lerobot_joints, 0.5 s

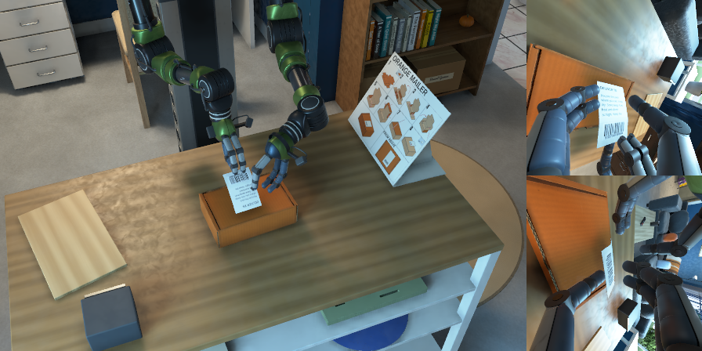R joints -19 8 100 -3 -98 14, 610 -75 171, 76 5 -64, 64 5 77, 23, tips 0 -21 145, 12 20 147, -12 19 146. L joints -8 24 66 74 -59 98, 684 -27 163, 24 -54 -81, 32 -74 59, 40, tips 0 29 146, 12 -28 147, -12 -28 146. Torso joints 725. Base. Camera 1705 -360 1241, -68 22 -70, 33 94 -2
{"right_j1.pos": -19.1, "right_j2.pos": 7.7, "right_j3.pos": 100.3, "right_j4.pos": -3.2, "right_j5.pos": -98.4, "right_j6.pos": 14.3, "right_grip.pos": 18, "right_thumb_x.pos": 0.0, "right_thumb_y.pos": -20.6, "right_thumb_z.pos": 145.3, "right_index_x.pos": 11.5, "right_index_y.pos": 19.8, "right_index_z.pos": 146.6, "right_middle_x.pos": -11.5, "right_middle_y.pos": 19.5, "right_middle_z.pos": 146.4, "left_j1.pos": -8.1, "left_j2.pos": 24.1, "left_j3.pos": 65.9, "left_j4.pos": 74.0, "left_j5.pos": -59.2, "left_j6.pos": 98.1, "left_grip.pos": 32, "left_thumb_x.pos": 0.0, "left_thumb_y.pos": 28.9, "left_thumb_z.pos": 145.6, "left_index_x.pos": 11.5, "left_index_y.pos": -28.4, "left_index_z.pos": 146.8, "left_middle_x.pos": -11.5, "left_middle_y.pos": -27.5, "left_middle_z.pos": 146.3, "t1.pos": 724.8, "forward.pos": 0.0, "left.pos": 0.0, "turn_left.pos": 0.0}

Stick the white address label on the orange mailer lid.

{"right_j1.pos": -19.6, "right_j2.pos": 8.0, "right_j3.pos": 99.7, "right_j4.pos": -3.3, "right_j5.pos": -98.2, "right_j6.pos": 14.9, "right_grip.pos": 18, "right_thumb_x.pos": 0.0, "right_thumb_y.pos": -20.5, "right_thumb_z.pos": 145.4, "right_index_x.pos": 11.5, "right_index_y.pos": 19.6, "right_index_z.pos": 145.9, "right_middle_x.pos": -11.5, "right_middle_y.pos": 18.7, "right_middle_z.pos": 146.3, "left_j1.pos": -8.1, "left_j2.pos": 24.2, "left_j3.pos": 65.9, "left_j4.pos": 74.0, "left_j5.pos": -59.2, "left_j6.pos": 98.2, "left_grip.pos": 31, "left_thumb_x.pos": 0.0, "left_thumb_y.pos": 29.2, "left_thumb_z.pos": 145.6, "left_index_x.pos": 11.5, "left_index_y.pos": -28.7, "left_index_z.pos": 146.8, "left_middle_x.pos": -11.5, "left_middle_y.pos": -28.3, "left_middle_z.pos": 146.4, "t1.pos": 724.7, "forward.pos": 0.0, "left.pos": 0.0, "turn_left.pos": 0.0}
